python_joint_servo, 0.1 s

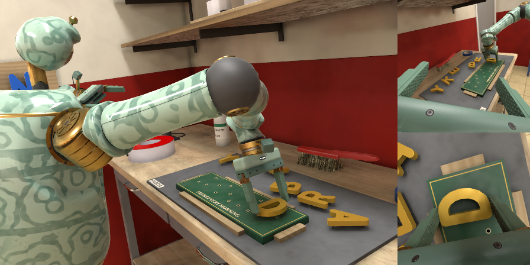R joints -43 118 36 116 -124 101 119, 409 -418 57, -9 -34 -94, -97 25 0, 81. L joints 21 46 24 143 -90 73 -55, 358 187 309, 39 -92 -7, -86 -34 -37, 110. Torso joints 303. Base. Camera -178 -872 420, 64 74 -23, 73 -67 -12
right.servo_j([-0.749, 2.055, 0.633, 2.016, -2.161, 1.763, 2.081])
right.gripper.move(0.081)
left.servo_j([0.365, 0.806, 0.416, 2.490, -1.570, 1.282, -0.961])
left.gripper.move(0.110)
torso.move(0.303)
base.move(0.000, 0.000, 0.000)

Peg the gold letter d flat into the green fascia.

right.servo_j([-0.742, 2.054, 0.632, 2.019, -2.160, 1.768, 2.077])
right.gripper.move(0.071)
